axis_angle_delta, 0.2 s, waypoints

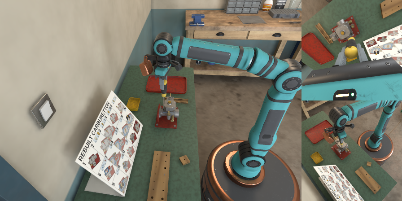R 616 121 286, 0 0 -100, -2 100 0, 31. Camera 338 846 871, 33 -67 -66, -91 -41 -4

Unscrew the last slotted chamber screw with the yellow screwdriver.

position: 0.0 0.1 0.0; rotation: 0.00 0.00 1.00 33.0; gripper: 2.2
